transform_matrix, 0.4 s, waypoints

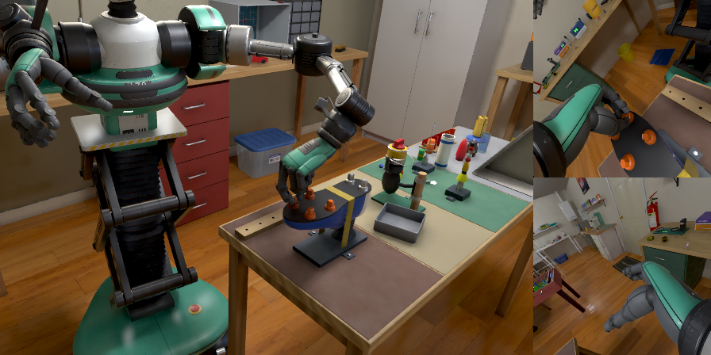R 527 -187 408, 63 56 -54, 70 -72 6, 96, tips 15 -12 123, 21 106 124, 4 106 125, -13 107 122, -28 104 102. L 518 210 171, -1 0 -100, 17 99 -1, 5, tips 16 -37 124, 24 -56 125, 6 -58 125, -10 -43 56, -22 -42 50. Base. Camera 1135 -254 614, -75 47 -46, 51 86 5
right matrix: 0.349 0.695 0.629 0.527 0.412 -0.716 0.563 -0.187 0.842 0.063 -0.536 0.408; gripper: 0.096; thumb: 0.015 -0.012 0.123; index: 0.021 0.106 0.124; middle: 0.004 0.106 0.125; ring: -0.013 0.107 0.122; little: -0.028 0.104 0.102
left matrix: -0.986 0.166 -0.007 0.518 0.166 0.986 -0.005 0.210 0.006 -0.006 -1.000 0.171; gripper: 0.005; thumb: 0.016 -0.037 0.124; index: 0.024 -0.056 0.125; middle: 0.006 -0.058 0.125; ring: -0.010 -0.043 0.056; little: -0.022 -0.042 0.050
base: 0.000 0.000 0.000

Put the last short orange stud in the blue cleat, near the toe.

right matrix: 0.350 0.695 0.628 0.527 0.412 -0.716 0.563 -0.187 0.841 0.062 -0.537 0.409
left matrix: -0.566 0.824 -0.006 0.519 0.824 0.566 0.002 0.209 0.005 -0.003 -1.000 0.172; gripper: 0.000; thumb: 0.016 -0.051 0.118; index: 0.022 -0.051 0.123; middle: 0.006 -0.050 0.122; ring: -0.010 -0.042 0.056; little: -0.021 -0.041 0.051
